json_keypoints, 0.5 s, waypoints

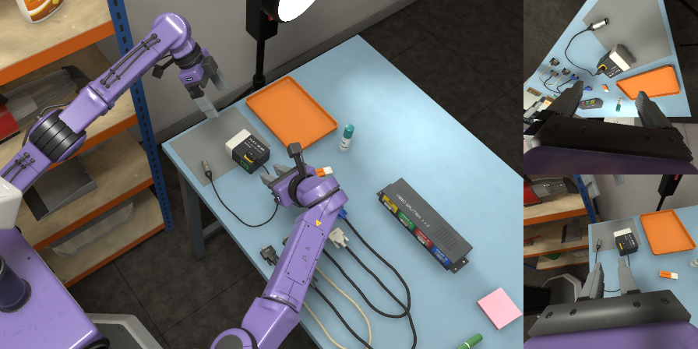R 617 -134 988, 12 76 -63, 99 -13 4, 28. L 669 114 987, 19 -47 -86, 81 57 -14, 94. Camera 129 -545 2024, 39 35 -85, 72 -69 4
{"right": {"points": [601.9, -226.2, 1063.6, 593.0, -131.5, 986.6, 640.2, -137.5, 988.5]}, "left": {"points": [646.5, 170.7, 1090.1, 715.1, 146.4, 978.9, 623.0, 81.2, 994.9]}}

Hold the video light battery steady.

{"right": {"points": [658.3, -98.4, 994.7, 632.8, -29.8, 896.7, 680.4, -28.6, 896.7]}, "left": {"points": [674.9, 130.5, 974.0, 748.7, 69.5, 882.0, 636.1, 65.9, 864.7]}}
